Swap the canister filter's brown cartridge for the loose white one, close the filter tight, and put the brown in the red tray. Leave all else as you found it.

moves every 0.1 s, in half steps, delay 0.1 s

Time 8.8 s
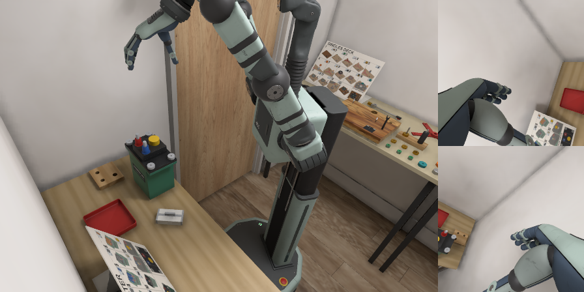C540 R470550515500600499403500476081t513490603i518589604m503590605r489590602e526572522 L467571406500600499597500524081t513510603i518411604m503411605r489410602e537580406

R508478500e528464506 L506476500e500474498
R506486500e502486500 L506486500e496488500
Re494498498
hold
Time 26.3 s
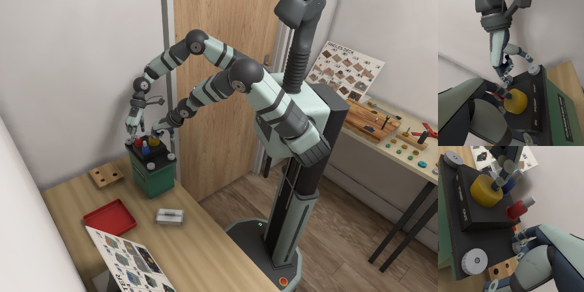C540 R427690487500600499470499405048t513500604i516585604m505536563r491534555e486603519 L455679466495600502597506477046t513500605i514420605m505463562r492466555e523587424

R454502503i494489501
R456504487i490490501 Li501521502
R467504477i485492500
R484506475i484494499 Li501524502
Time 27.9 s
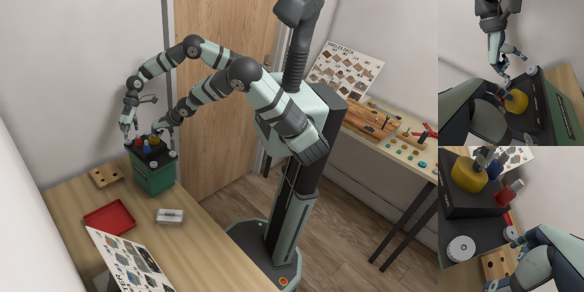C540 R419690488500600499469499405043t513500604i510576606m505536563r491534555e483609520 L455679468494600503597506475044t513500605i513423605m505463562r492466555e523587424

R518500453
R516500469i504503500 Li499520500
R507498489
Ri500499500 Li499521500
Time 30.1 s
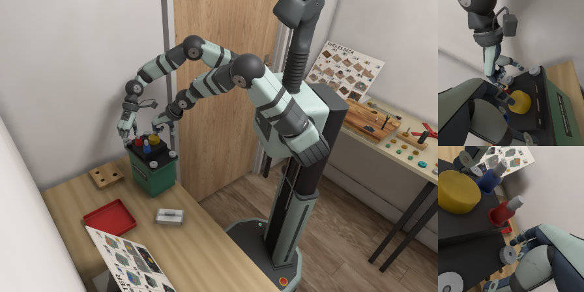C540 R421690479500600499469499405045t513500604i513579605m505536563r491534555e484607515 L455676469500600500599500484041t513500605i512430606m505463562r492466555e525586428

L508522494i500497500e482518489
L512522493i500498499e485514494
L512530495
L507530496
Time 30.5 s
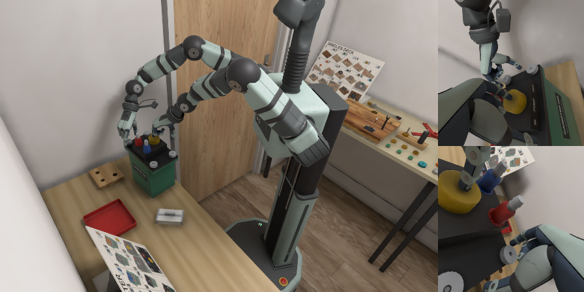C540 R421690479500600500469500405045t513500604i513579605m505536563r491534555e484607515 L456679470498600501599502485046t513500605i513420605m505463562r492466555e522589427

hold
Li501505501
hold
Li501505502
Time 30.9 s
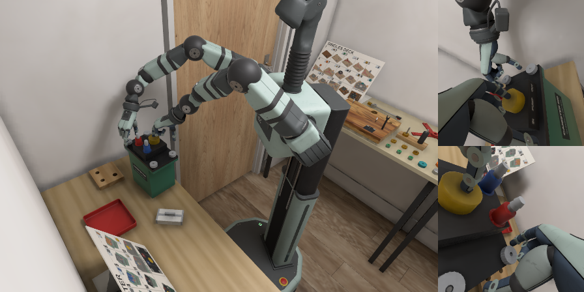C540 R421690479500600500469499405045t513500604i513579605m505536563r491534555e483608515 L456679470496600501599505485047t513500605i512418604m505463562r492466555e522589427

R510500509 Li501505502
R524500520 Li501506502
R524500529
R514500534 Li501506501
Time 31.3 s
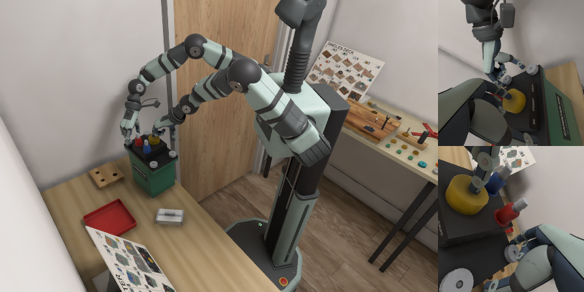C540 R424690481500600499469499405045t513500604i513579605m505536563r491534555e485606516 L456679470495600501599505485046t513500605i512419605m505463562r492466555e522589427

R495502538 Li501507501
R477502535i499495500
R461502523i498494500 Li500508501
R451502506i493493500 Li500510502
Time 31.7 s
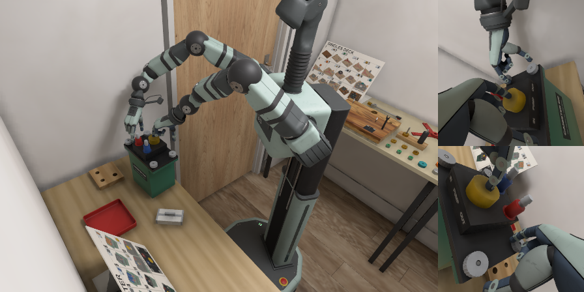C540 R425690487500600499470499404047t513500604i518582605m505536563r491534555e484605520 L456679469495600502599505485047t513500605i513418605m505463562r492466555e522589427

R455502482i492500500 L501526496i500511502
R476504463i496502500 Li501511502
R500500461i499503500 Li502508501
R520498468i501503500
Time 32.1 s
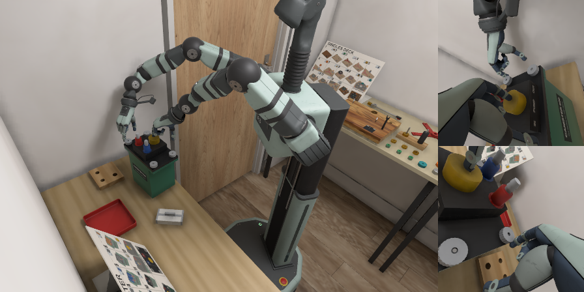C540 R417690486500600499469499405043t513500604i511576606m505536563r491534555e482612520 L455679470495600501599505485045t513500605i512422606m505463562r492466555e522589427

R533498484
R539500500i502500500
R531500518i502498500
R516500533
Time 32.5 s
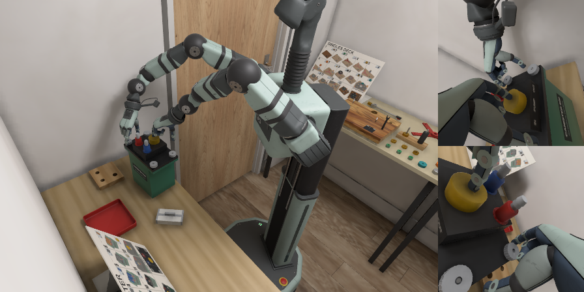C540 R424690481500600499469499405046t513500604i512581605m505536563r491534555e485605516 L456679470495600502599505485045t513500605i513421605m505463562r492466555e522589427

R497500538i501495501
R477500535
R461500523i499493501 Li500510501
R451502504
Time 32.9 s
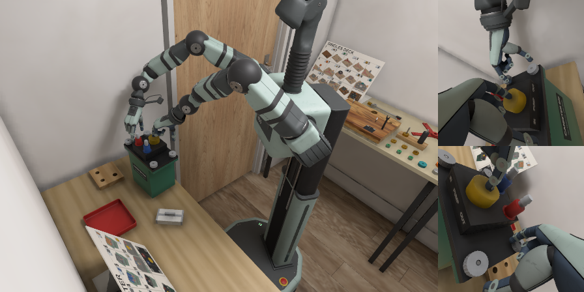C540 R425689488500600499470499405046t513500604i518580605m505536563r491534555e485605520 L456679469495600502599505485046t513500605i513419605m505463562r492466555e522589427

R460504480i497501500 Li500512501
R478502464i497503499
R502498461i497504499
R523498465i497505499
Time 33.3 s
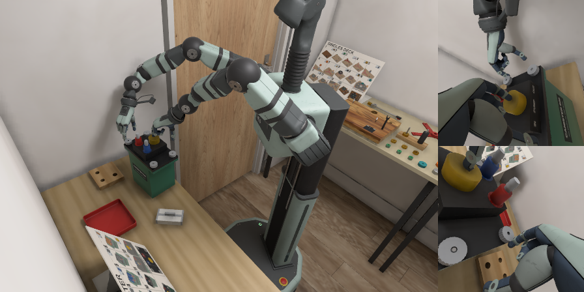C540 R417690486500600499469500405042t513500604i513573606m505536563r491534555e482611520 L455679470495600501599505485045t513500605i512422605m505463562r492466555e522589427

R535498482i499504500 Li501508501
R539500500
R531500518 Li501509501
R519500532i502497501
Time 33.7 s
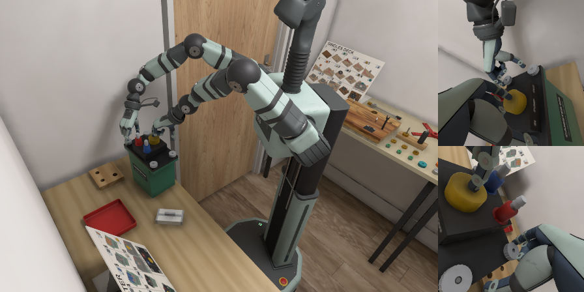C540 R423689481499600499469499405047t513500604i510583604m505536563r491534555e485605516 L456679470495600502599505485045t513500605i513421605m505463562r492466555e522589427

R497500538i502494501
R476500537i501492501
R461502525i498491501
R450502508i494490501
